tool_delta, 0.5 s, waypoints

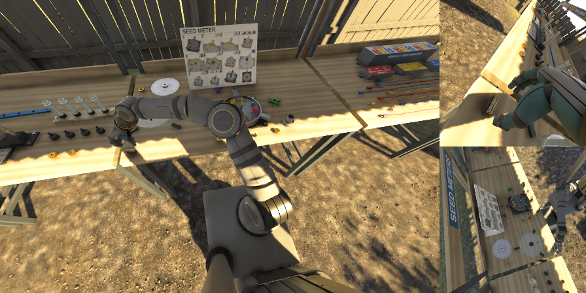R -391 516 333, -2 100 0, -100 -2 0, 52, tips 13 7 104, 20 71 105, 5 71 105. Base. Head -10 58. Camera 585, 0 85 53, 100 0 0

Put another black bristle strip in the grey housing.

R503504531499500491500t500500500i500500500m500500500 B500500500
